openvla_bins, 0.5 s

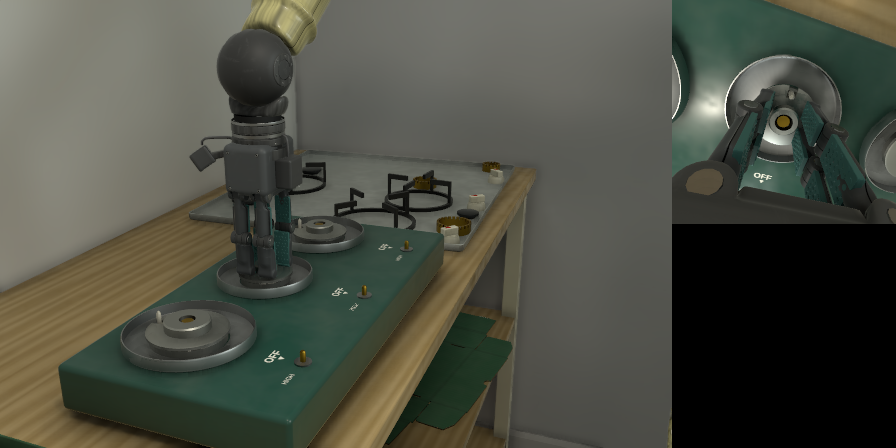R -89 40 893, 2 95 32, 39 -30 87, 31. Camera 417, -1 -95 -32

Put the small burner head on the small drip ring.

128 119 126 128 128 128 85
